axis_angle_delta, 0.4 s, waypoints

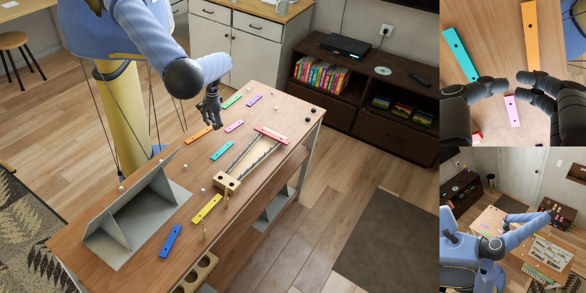R 447 -258 75, 0 -1 -100, -66 75 -1, 8, tips 0 -17 159, 15 14 160, -15 14 160. Base. Camera 701 -1465 1131, -13 71 -70, 98 18 1

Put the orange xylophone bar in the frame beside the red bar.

position: -5.8 0.0 -1.9; rotation: -0.03 -0.01 1.00 11.7; gripper: 3.1; thumb: 0.0 -1.1 0.0; index: 0.0 1.3 0.0; middle: 0.0 1.2 0.0
base: 0.0 0.0 0.0
